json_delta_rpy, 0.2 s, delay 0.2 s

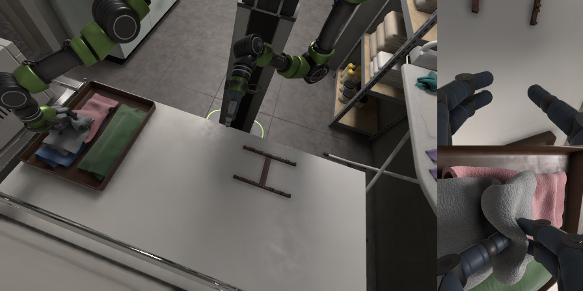R 586 -547 932, -56 0 -83, -83 -1 56, 4, tips 0 -8 142, 12 14 147, -12 14 146. L 413 11 1025, 43 3 -90, 90 7 43, 37, tips 0 28 145, 12 -26 147, -12 -26 147. Base. Camera 863 68 1628, -48 -8 -87, -33 94 9

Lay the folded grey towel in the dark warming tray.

{"right": {"position": {"x": -7.9, "y": 0.3, "z": -2.8}, "rotation": {"roll": 0.1, "pitch": -0.5, "yaw": 0.0}, "grip": 0.00}}
